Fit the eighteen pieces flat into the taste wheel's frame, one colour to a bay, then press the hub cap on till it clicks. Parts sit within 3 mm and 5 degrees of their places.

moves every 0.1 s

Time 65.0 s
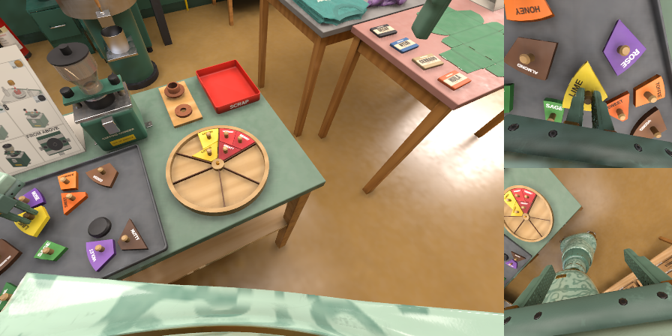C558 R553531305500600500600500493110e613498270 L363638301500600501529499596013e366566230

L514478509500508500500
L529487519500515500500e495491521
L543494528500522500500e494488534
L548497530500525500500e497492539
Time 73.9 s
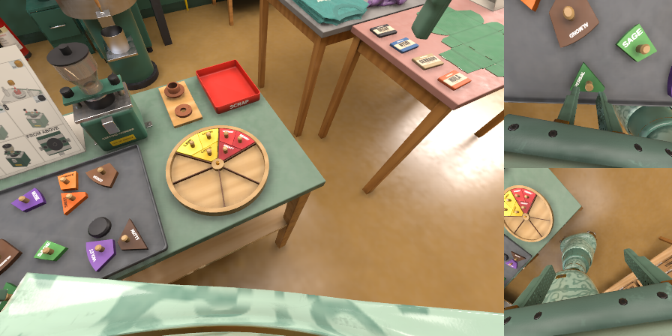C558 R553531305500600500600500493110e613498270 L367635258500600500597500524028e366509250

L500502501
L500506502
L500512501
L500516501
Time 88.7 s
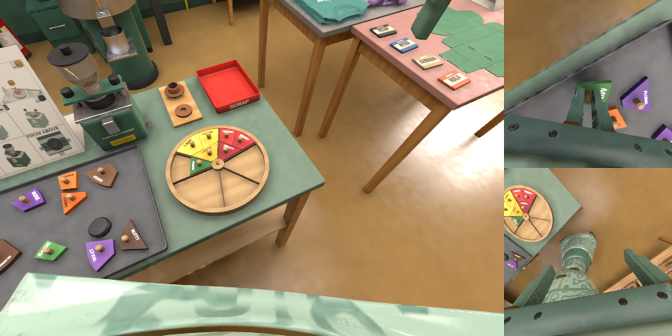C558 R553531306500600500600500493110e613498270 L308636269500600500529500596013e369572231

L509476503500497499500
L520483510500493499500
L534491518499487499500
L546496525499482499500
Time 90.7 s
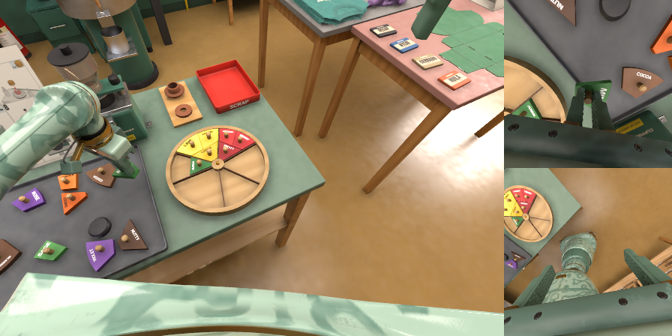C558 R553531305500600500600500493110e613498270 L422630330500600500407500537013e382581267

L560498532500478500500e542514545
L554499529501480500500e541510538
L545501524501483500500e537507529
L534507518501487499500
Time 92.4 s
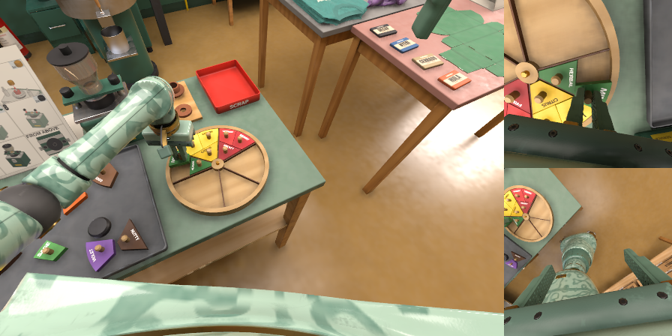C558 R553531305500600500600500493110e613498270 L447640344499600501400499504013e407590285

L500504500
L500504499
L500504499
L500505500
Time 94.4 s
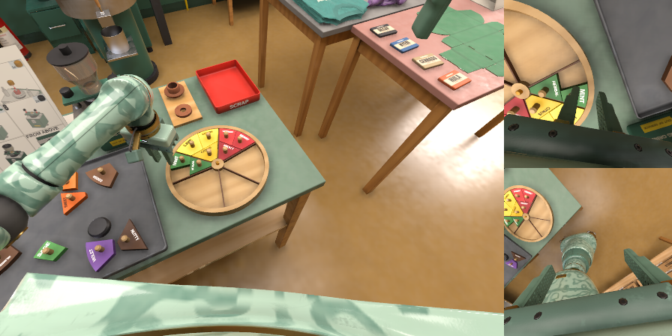C558 R553531305500600500600500493110e613498270 L437633336499600501404499528028e397587280

L460501454500533500500e458492457
L465501449500535500500e458487454
L472501444499536500500e461482453
L480501442499536500500e466477455
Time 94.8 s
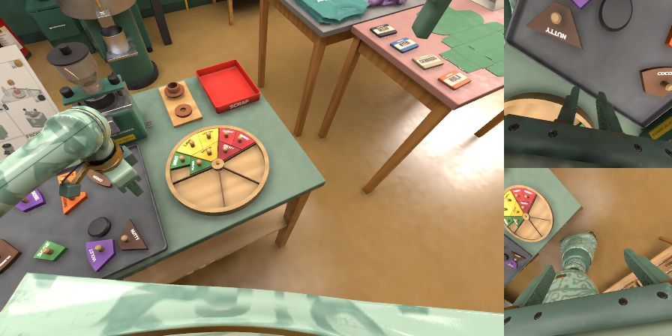C558 R553531305500600500600500493110e613498270 L423633315500600501430499572028e380582261

L488501441499534500500e470473458
L493502443499531500500e475471463
L498501453499525500500
L501502464499518500500
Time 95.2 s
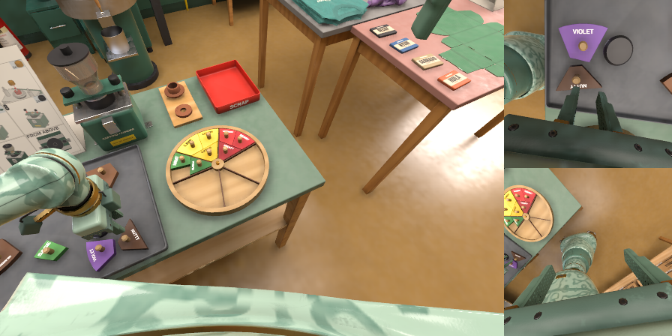C558 R553531306500600500600500493110e613498270 L421634295500600501463499593028e369571246

L502504478499511500500
L502505489500505500500
L500504496500502500500
L500502499
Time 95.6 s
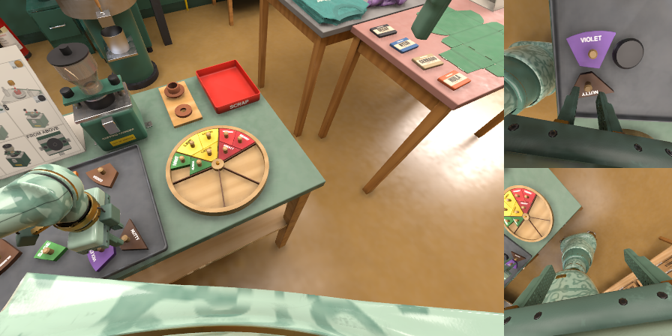C558 R553531305500600500600500493110e613498270 L421636289500600501473499596028e367568243

hold
hold
hold
L500503499
L500507499
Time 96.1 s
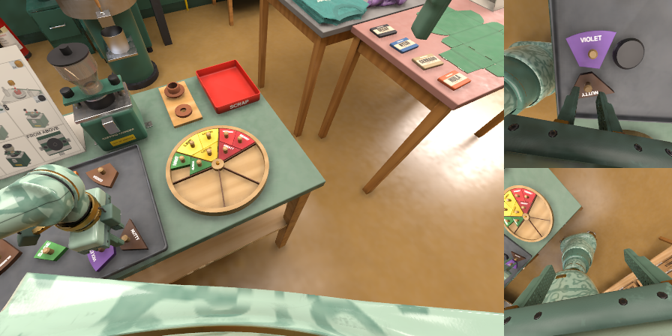C558 R553531305500600500600500493110e613498270 L422637289500600500473500596028e367569243

L500513500
L501517500
L501516500
L500513500
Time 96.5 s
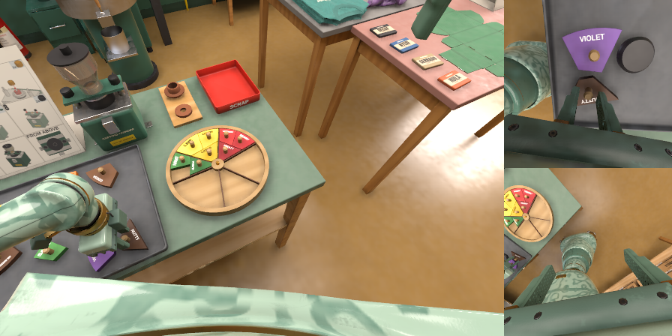C558 R553531305500600500600500493110e613498270 L422643289500600500473500596028e370573241

L500508500
L500504500500500500472
hold
hold
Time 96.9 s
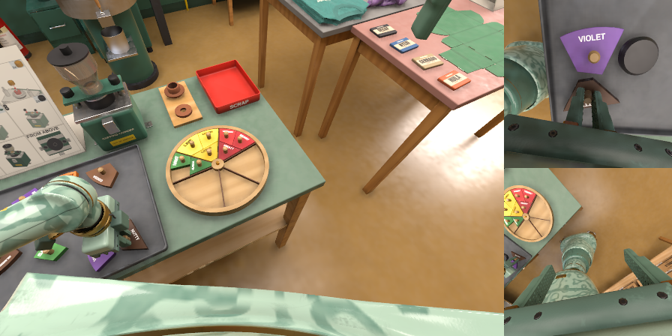C558 R553531305500600500600500493110e613498270 L422645289500600500473500596013e370575241

hold
L500499500
L500494500
L500488499e497495501
L500478499
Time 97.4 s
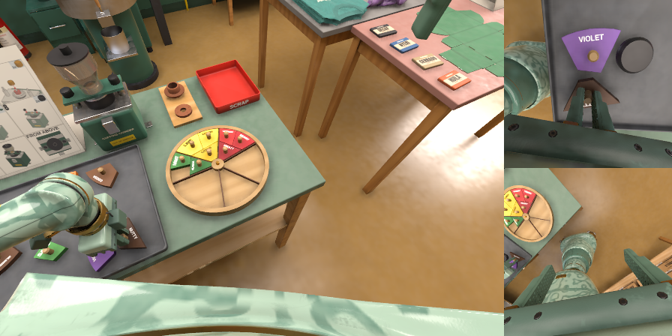C558 R553531305500600500600500493110e613498270 L422641289500600500473500596013e370573241

L501471499500501500500
L502471502500505500500
L505477505500510500500
L512485511500520500500
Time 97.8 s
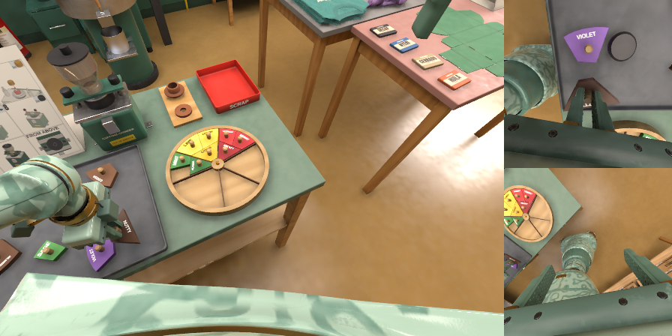C558 R553531305500600500600500493110e613498270 L423630291500600501484499599013e367567245

L518493516500529500500e515525517
L522497520500536500500e520531521
L524499522501540500500e523530525
L525499523501541500500e524526526
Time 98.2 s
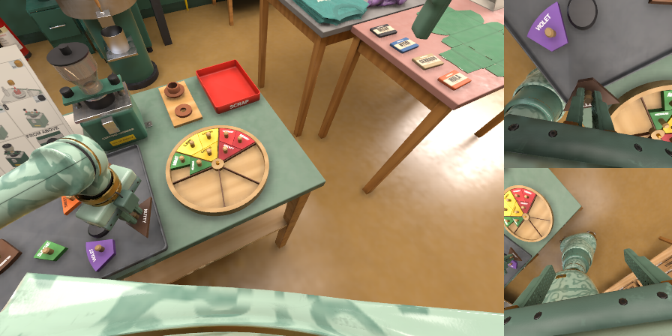C558 R553531305500600500600500493110e613498270 L433629299500600500537500593013e374578254

L525499523501541500500e525522526
L525499523501541500500e525518526
L525499523501542500500e525516526
L524498523502541500500e526514524
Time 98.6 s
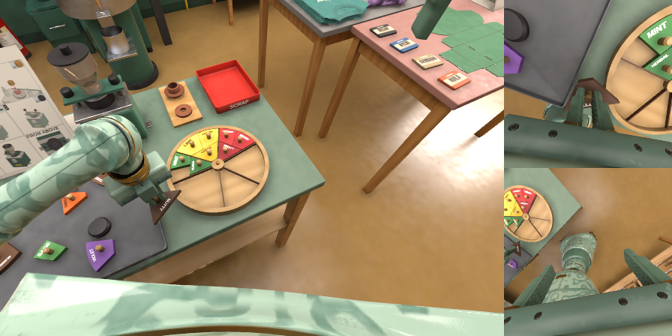C558 R553531305500600500600500493110e613498270 L443629309500600500584500555013e385587266

L525498523502541500500e527513522
L525499523501541500500e528511521
L525499523501541500500e529510520
L524499522501541500500e529509519
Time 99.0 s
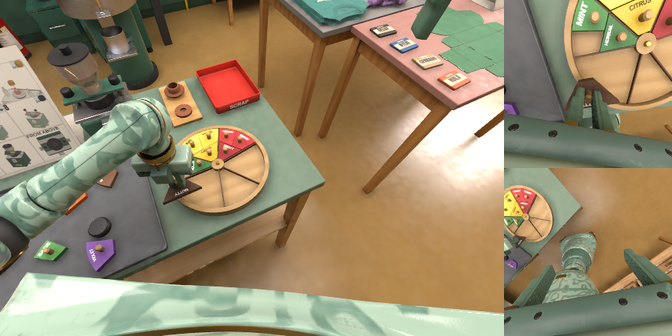C558 R553531305500600500600500493110e613498270 L454629319500600500600500497013e398592275

L524499522501542500500e530508518
L524499522501540500500e525500520
L523499521501539499500e522497519
L520501519501534499500
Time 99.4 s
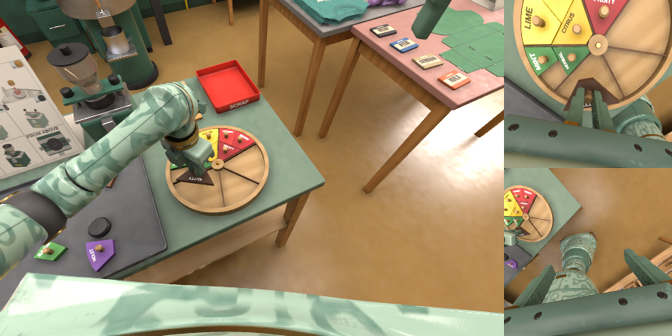C558 R553531305500600500600500493110e613498270 L464629328500600500581500441013e409592284

L516505514501526499500
L510511510501517500500
L506516506501511500500
L503517502
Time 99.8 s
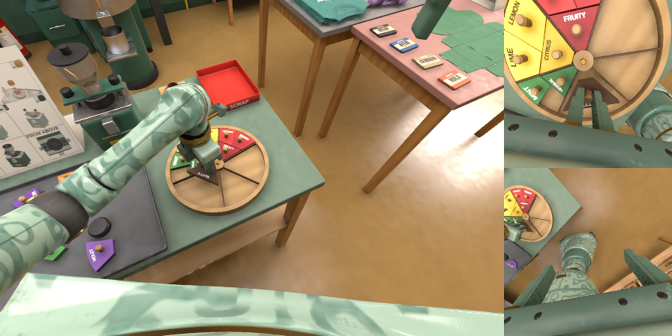C558 R553531305500600500600500493110e613498270 L468635332500600500565500424013e417595285

L500515500
L499509499
L500504499
hold
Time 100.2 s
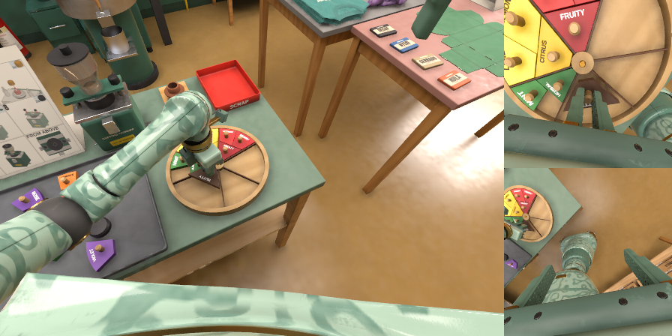C558 R553531305500600500600500493110e613498270 L468638332500600501565500424013e418597283

hold
L500500500
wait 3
L500500500
L500502501500501501500
L500504501
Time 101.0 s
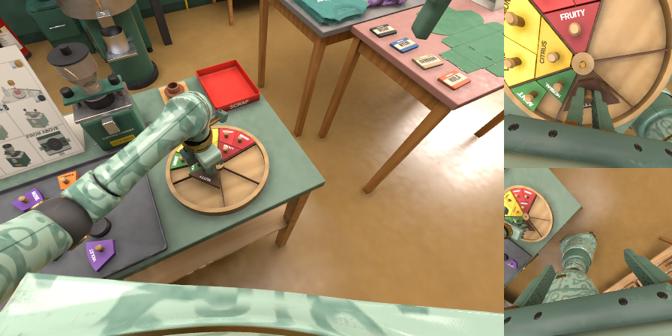C558 R553531305500600500600500493110e613498270 L468639332500600500565501424013e418597283

L500504500
L500504500
L500504500
L500505500
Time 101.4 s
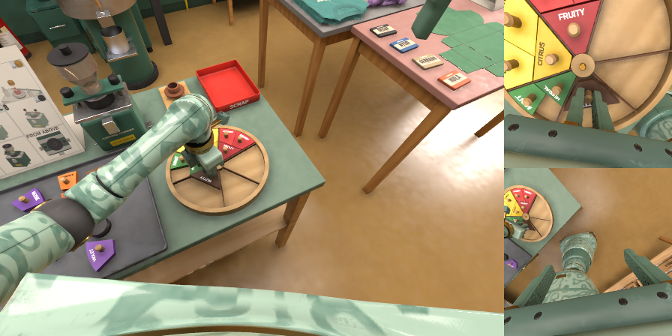C558 R553531305500600500600500493110e613498270 L468641333499600500564501423013e419597283

L500505500
L501504501
L501503502
hold
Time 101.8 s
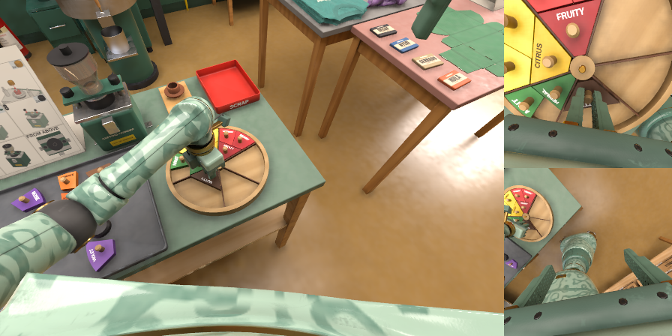C558 R553531305500600500600500493110e613498270 L468643333499600500564501423013e419598282

hold
L500500500
hold
hold
L500500500500500500512
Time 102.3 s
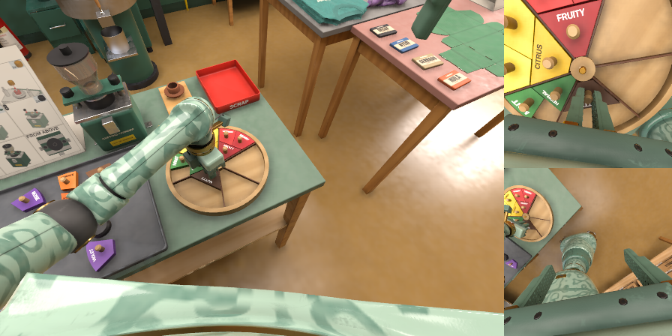C558 R553531305500600500600500493110e613498270 L468643333499600500564501424013e419598282

hold
hold
hold
L500496499e502502499
L500491499
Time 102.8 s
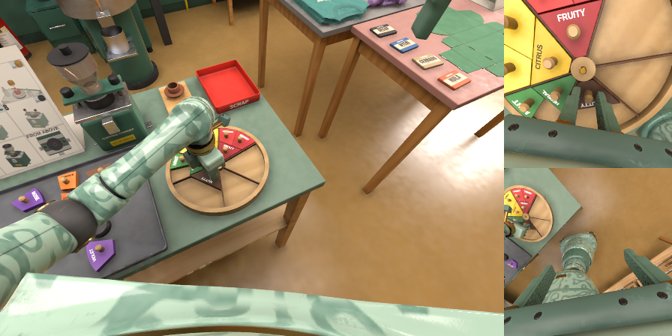C558 R553531305500600500600500493110e613498270 L468643333499600500564501424025e420598282

L499485499
L498480499
L492480498500498500500
L481486497499495500500
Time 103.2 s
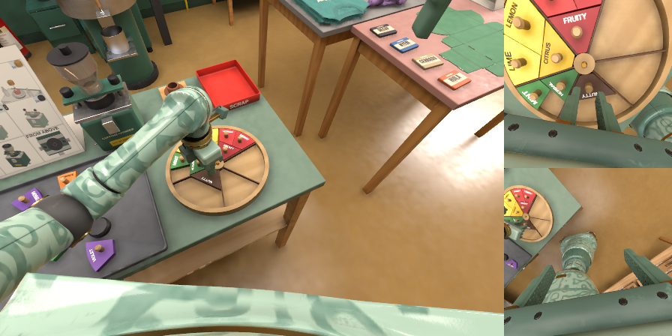C558 R553531305500600500600500493110e613498270 L467635333499600501565501424025e417596284

L467493493499492500503e473496490
L453498489500488500500e463497479
L443501484500485500500e456495471
L440501481499484500500e455492467
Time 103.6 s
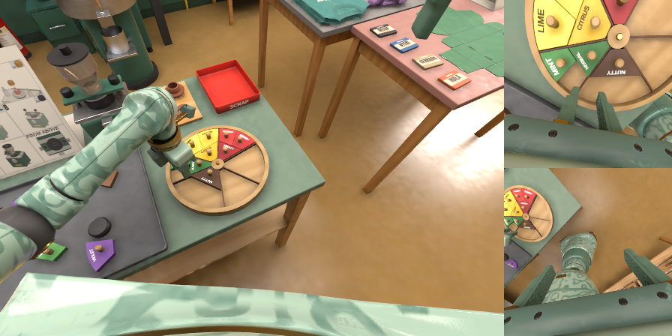C558 R553531305500600500600500493110e613498270 L449634329499600501577501436028e402594276

L439501478499483500500e455489463
L441501476499484500500e457485461
L442501473499484500500e459481457
L444501470500483500500e462477455
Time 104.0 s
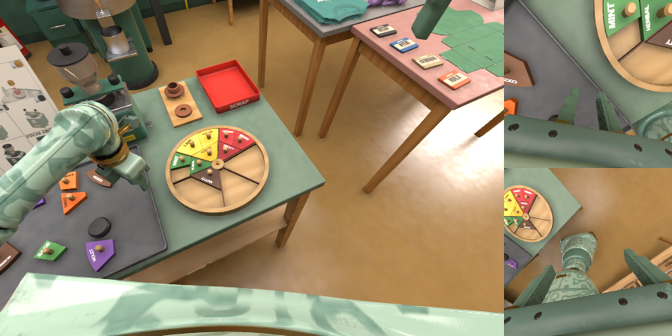C558 R553531305500600500600500493110e613498270 L424634319500600500590500456028e384588260

L447501467500483500500e466474453
L447501464499483500500e470470451
L449501462499484500500e478471449
L450501459499484500500e488479444
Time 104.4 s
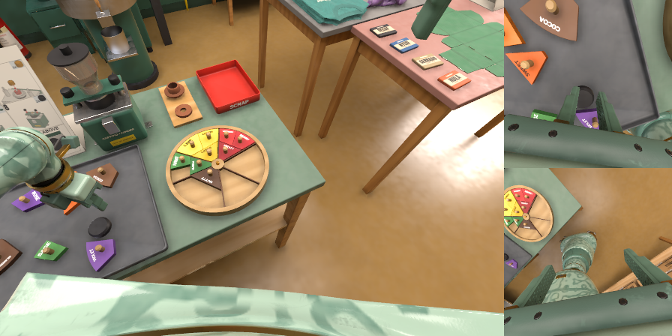C558 R553531306500600500600500493110e613498270 L401634304500600501598500479028e371576238

L454501458499484500500e500490443
L457501458499484500500e509497445
L464501462499487501500
L472502468499490501500
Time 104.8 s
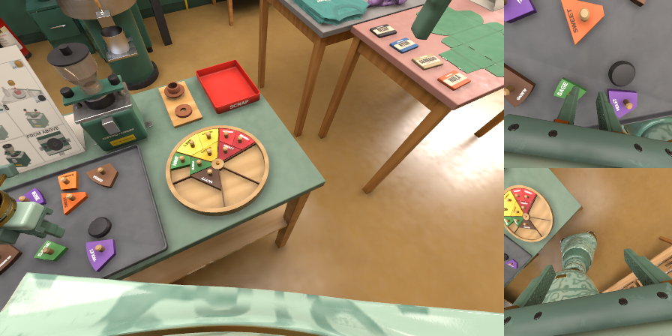C558 R553531306500600500600500493110e613498270 L385634290501600501600499499028e373573216

L482503478499493501500
L490505487
L496504495499498500500
L499503498500499500500
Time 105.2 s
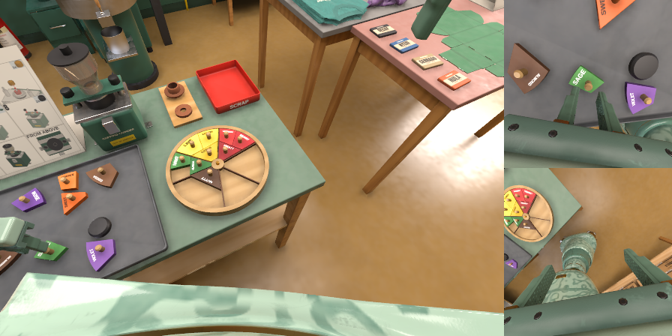C558 R553531305500600500600500493110e613498270 L378635282500600500600500507028e376574209

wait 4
L500500500
hold
hold
hold
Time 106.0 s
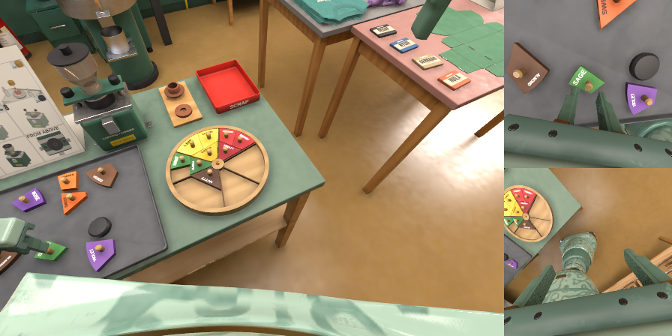C558 R553531305500600500600500493110e613498270 L378635282500600501600500507028e376574209

L501503501
L501507501
L501513501
L500517501
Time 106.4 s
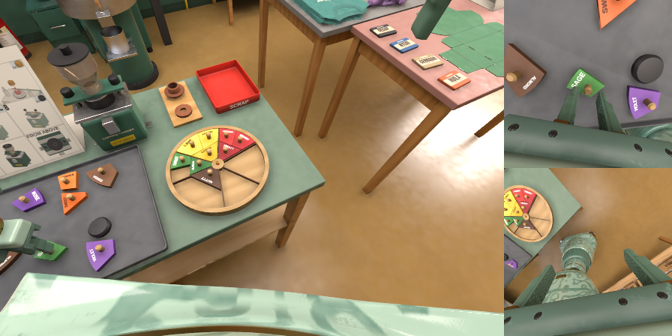C558 R553531305500600500600500493110e613498270 L378638282500600500600500507028e377576210

L500517500
L500513500e506510501
L500508500e505508501
L501504500500500500472
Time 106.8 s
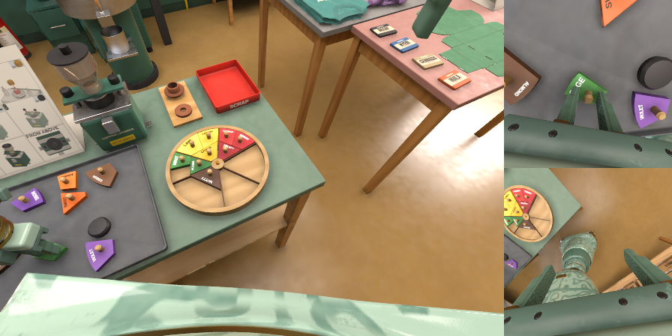C558 R553531305500600500600500493110e613498270 L378644282500600500600500507028e379579210

hold
hold
hold
L500499500
L500495500
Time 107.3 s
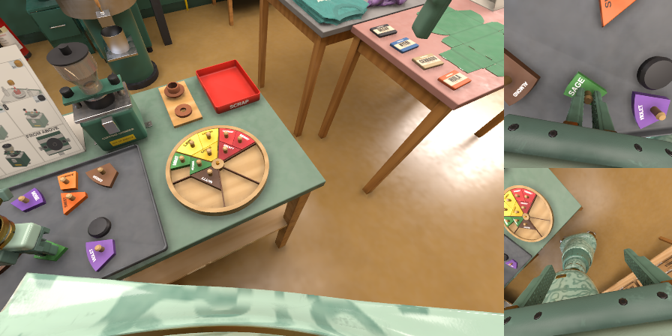C558 R553531305500600500600500493110e613498270 L378644282500600500600500507013e379579210

L500488499
L500478499
L500471499
L506471502500499500500
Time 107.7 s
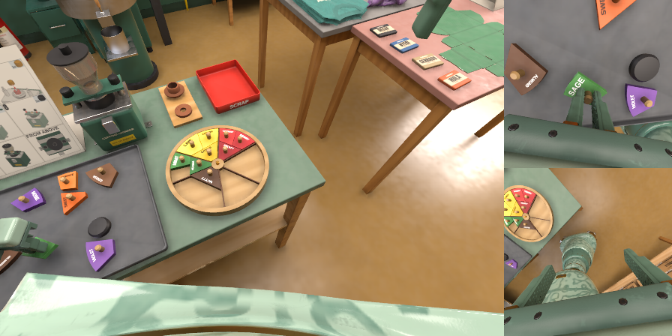C558 R553531305500600500600500493110e613498270 L379634282500600501600500508013e376575209

L514477505499497500500e490489507
L527486511499494500500
L541493517499492500500
L550498522500490499500
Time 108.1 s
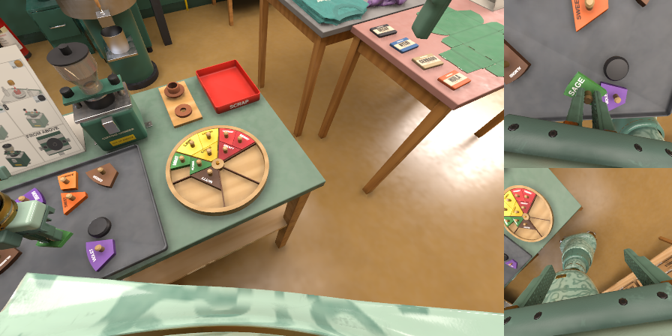C558 R553531305500600500600500493110e613498270 L392630288499600500599501517013e371570217

L554499526500489499500e486495552
L552499528500488499500e492500559
L547498529500489499500e504514554
L546498532500489499500e518531549
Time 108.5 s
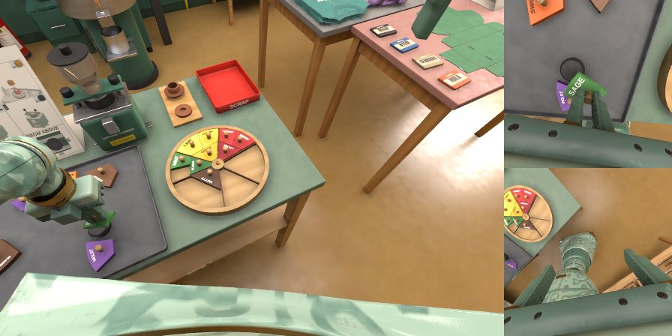C558 R553531305500600500600500493110e613498270 L413630299499600500594501533013e368571240

L549498537501489499500e528537552
L549498541501488499500e534535554
L547498542501488499500e538528552
L544498544501489499500e540521550
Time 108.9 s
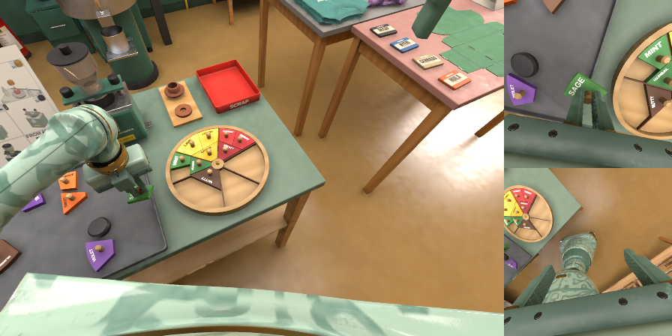C558 R553531305500600500600500493110e613498270 L433629316500600500587500550013e382585262

L541498545501489500500e541514547
L535500541500490500500e539510539
L528503535501492500500
L520509526501494499500
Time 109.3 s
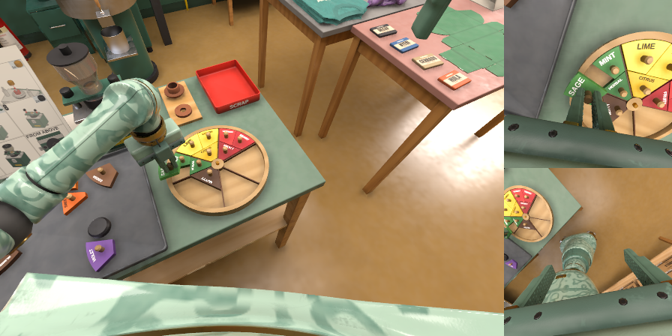C558 R553531305500600500600500493110e613498270 L446631332500600500579500561013e398589279

L512515516501496499500
L506517508
L502516502501499500500
L500512500
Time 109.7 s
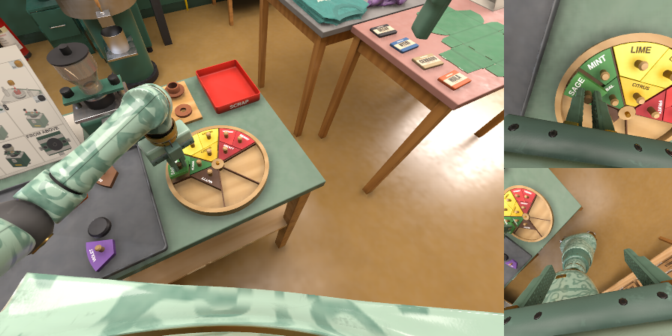C558 R553531305500600500600500493110e613498270 L449637335500600500577500564013e404593280

L499506500
L500502500
hold
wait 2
L500501500
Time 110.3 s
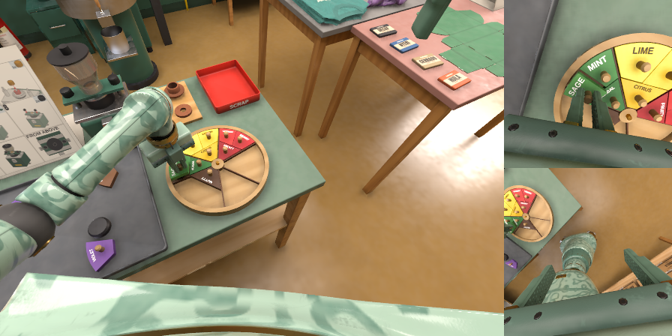C558 R553531305500600500600500493110e613498270 L449639335500600500577500564013e405594279

L499503500500501500500
L499504500
L500503500
L500503499
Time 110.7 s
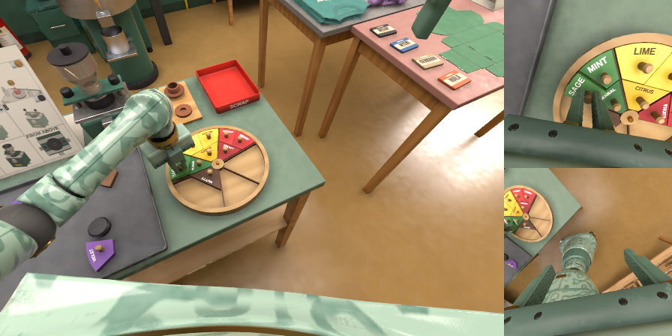C558 R553531305500600500600500493110e613498270 L448640335500600500578500563013e405594279

L500504499
L500505500
L500505500
L500504499
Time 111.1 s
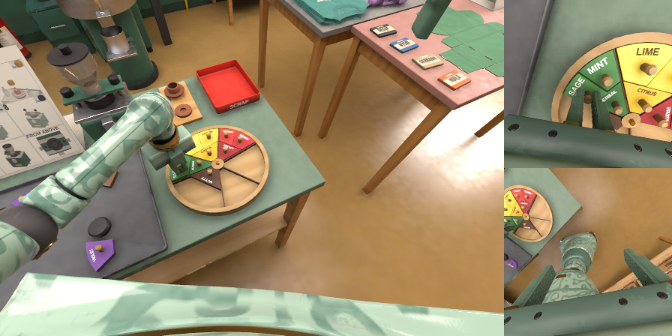C558 R553531305500600500600500493110e613498270 L448642335500600500578500563013e406595278

L500504499
hold
hold
L500500500
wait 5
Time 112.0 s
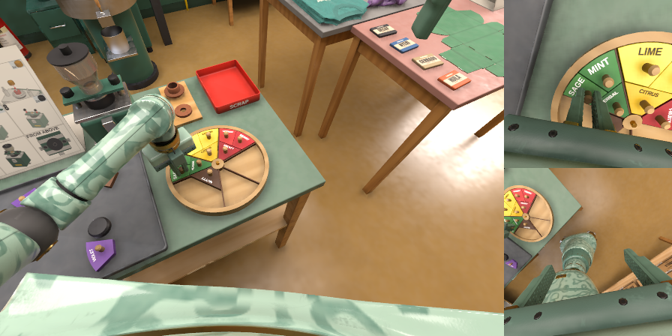C558 R553531305500600500600500493110e613498270 L448643335500600500578500563013e406595278

L500500500500500500512
hold
hold
hold
L499496499
